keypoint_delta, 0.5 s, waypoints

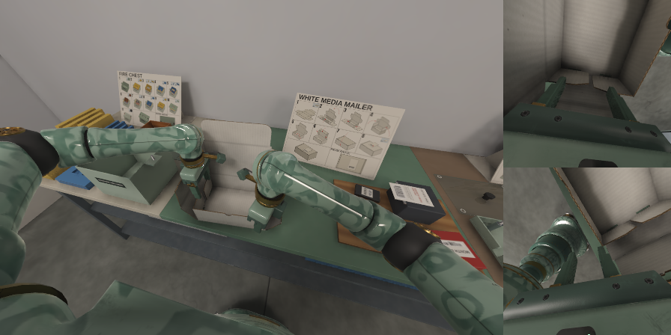R 29 449 223, -9 100 -2, 49 6 87, 40. L -176 479 375, 0 100 0, -19 0 -98, 76. Base. Head 14 46. Camera 1422, 0 72 70, 100 0 0

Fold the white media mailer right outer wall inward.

R615493488428480516497507481 L500502501501501503499501494 B500500500 E499500
